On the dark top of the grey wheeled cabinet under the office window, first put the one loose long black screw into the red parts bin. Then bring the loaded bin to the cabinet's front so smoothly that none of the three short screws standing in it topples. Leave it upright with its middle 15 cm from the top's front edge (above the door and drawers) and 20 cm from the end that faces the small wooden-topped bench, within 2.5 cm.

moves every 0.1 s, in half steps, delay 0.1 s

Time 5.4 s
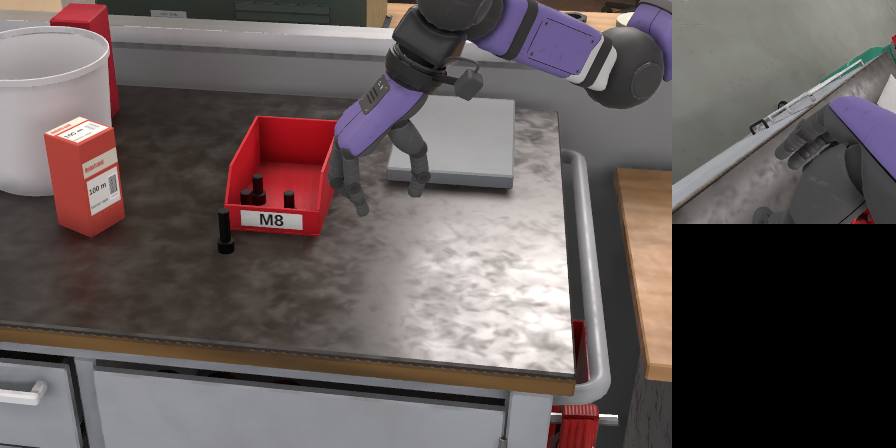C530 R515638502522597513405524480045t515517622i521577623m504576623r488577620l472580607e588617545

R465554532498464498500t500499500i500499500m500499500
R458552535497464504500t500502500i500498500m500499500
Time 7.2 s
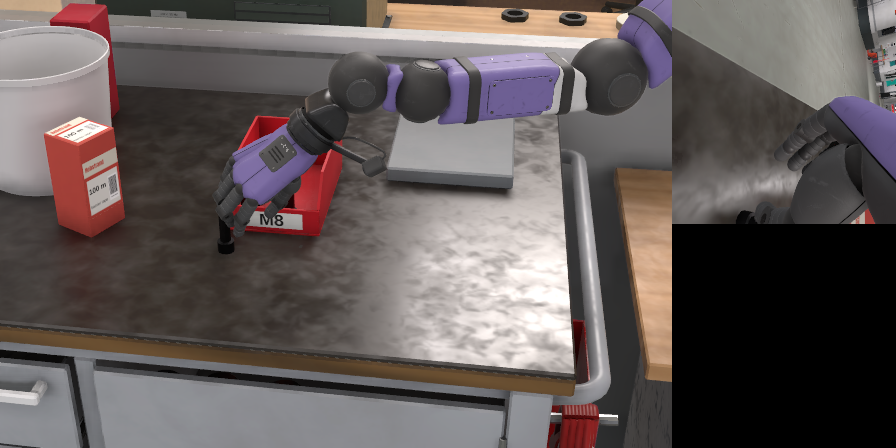C530 R473670547470586542423504436040t515520622i521575623m504575623r488576620l472577607e589627562

R466518550513500519500
R475514532506500511500
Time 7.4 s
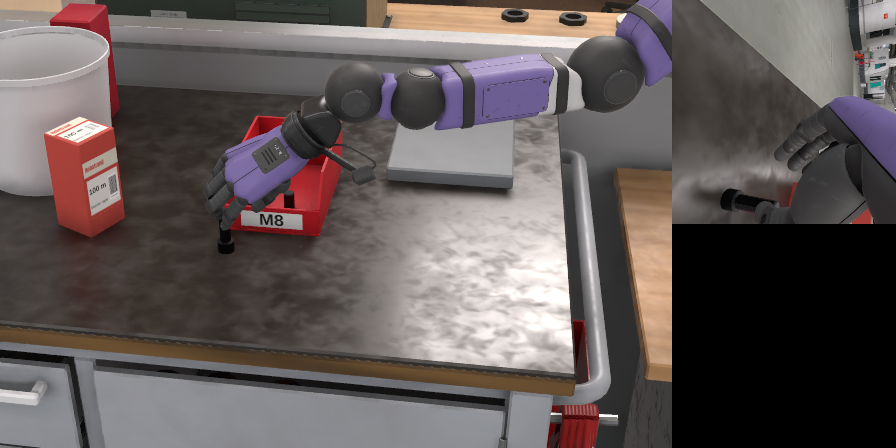C530 R469672554463580547423502436040t515520622i521575623m504575623r488576620l472577607e588627564

R485510515503500507500
hold
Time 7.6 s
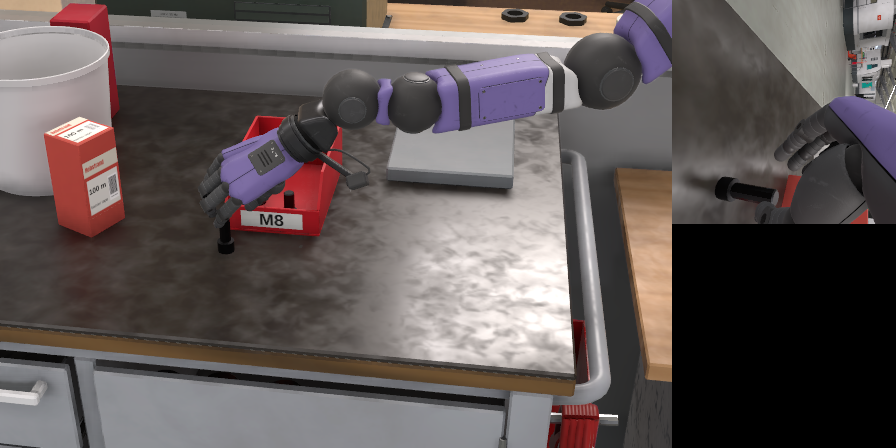C530 R467674557461579548423501436040t515520622i521575623m504575623r488576620l472577607e588626565

hold
hold
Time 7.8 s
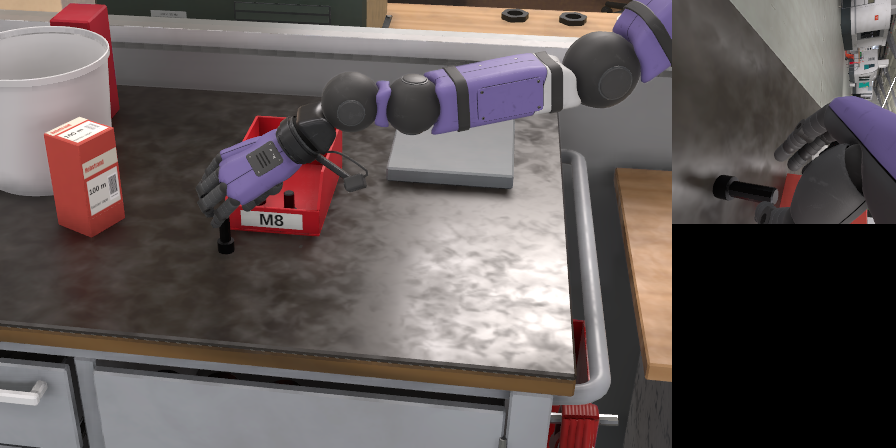C530 R466674557460578548423500436040t515520622i521575623m504575623r488576620l472577607e587626565

R497508504t500503500i500498500m500497500r500496500l500496500
R494516509t500505500i500496500m500496500r500494500l500494500
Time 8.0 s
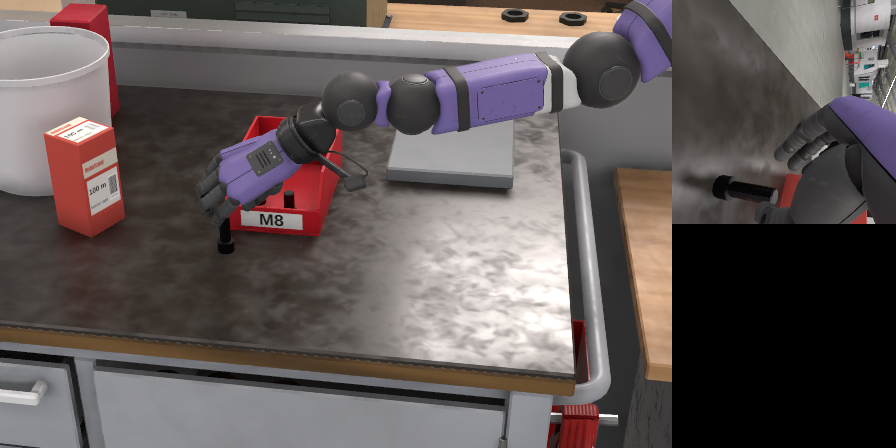C530 R466674557460578548423500436040t515520622i521575623m504575623r488576620l472577607e587626565

R491524516m500496500
R488528518t500504500i500497500m500496500r500494500l500492500
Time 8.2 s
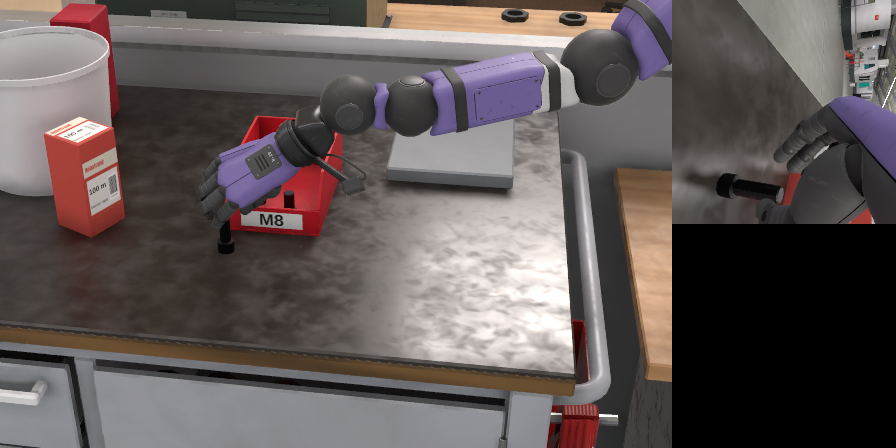C530 R465676559460578548423500436033t515524622i521572623m504572623r488571620l472572607e587625566

R489526516t500504500i500497500m500496500r500494500l500493500
R489520512t500504500i500497500m500496500r500494500l500494500
